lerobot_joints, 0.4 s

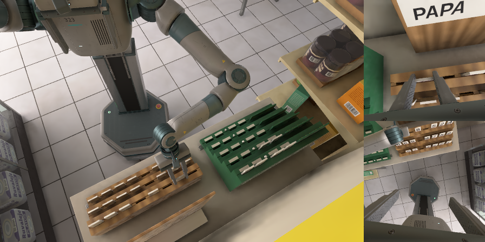R joints 134 10 -80 101 -44 96 -82, 359 53 643, 0 0 -100, 0 -100 0, 128. L joints 66 44 -80 108 47 -86 84, 668 271 166, 40 15 -90, 35 -94 0, 43. Torso joints 828. Base. Camera 867 236 1150, -42 7 -90, 14 99 1
{"right_j1.pos": 133.5, "right_j2.pos": 9.8, "right_j3.pos": -79.7, "right_j4.pos": 100.9, "right_j5.pos": -44.3, "right_j6.pos": 96.4, "right_j7.pos": -82.1, "right_grip.pos": 100, "left_j1.pos": 66.5, "left_j2.pos": 44.1, "left_j3.pos": -79.7, "left_j4.pos": 107.8, "left_j5.pos": 46.5, "left_j6.pos": -85.9, "left_j7.pos": 84.0, "left_grip.pos": 33, "t1.pos": 828.3, "forward.pos": 0.0, "left.pos": 0.0, "turn_left.pos": 0.0}

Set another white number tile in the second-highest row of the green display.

{"right_j1.pos": 133.5, "right_j2.pos": 9.8, "right_j3.pos": -79.7, "right_j4.pos": 101.1, "right_j5.pos": -44.3, "right_j6.pos": 96.3, "right_j7.pos": -82.0, "right_grip.pos": 100, "left_j1.pos": 68.8, "left_j2.pos": 44.6, "left_j3.pos": -79.6, "left_j4.pos": 109.2, "left_j5.pos": 48.7, "left_j6.pos": -87.6, "left_j7.pos": 84.1, "left_grip.pos": 26, "t1.pos": 829.1, "forward.pos": 0.0, "left.pos": -0.1, "turn_left.pos": 0.0}
